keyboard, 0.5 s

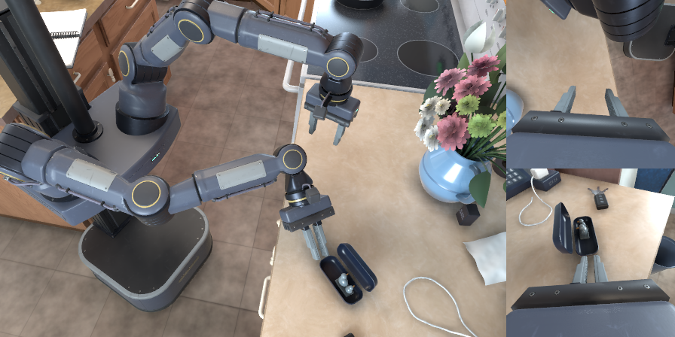R 155 772 347, 32 61 -72, -91 0 -41, 12. L 177 652 601, 0 100 0, -83 0 55, 56. Camera 791, 0 80 60, 100 0 0

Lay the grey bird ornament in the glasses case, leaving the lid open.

R> a22 r45 w48 z51
